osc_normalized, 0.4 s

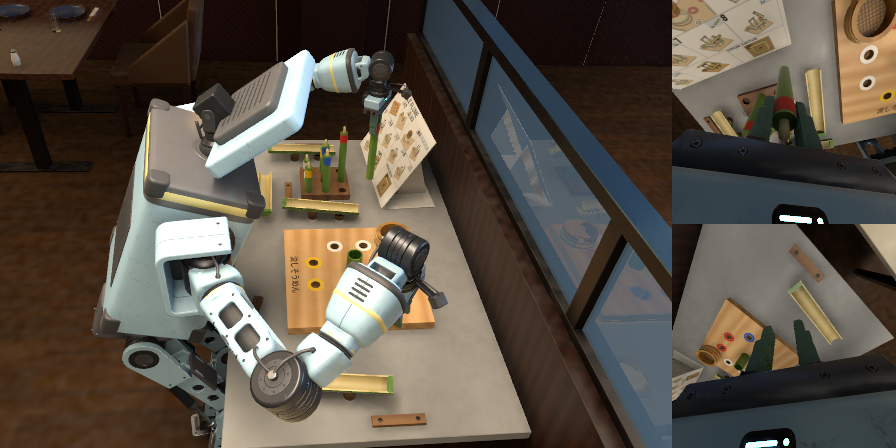R 431 -396 320, 14 11 -98, -68 -71 -18, 26. L 596 369 300, 0 -1 -100, -61 -79 0, 25. Base. Camera 86 -1098 1193, 20 74 -64, 97 -22 5

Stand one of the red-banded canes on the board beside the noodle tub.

[0.000, 0.000, 0.000, 0.000, 0.000, 0.000, 0.53, -0.066, -0.582, 0.025, -0.011, 0.007, -0.013, 1.00, 0.000, 0.000, 0.000]
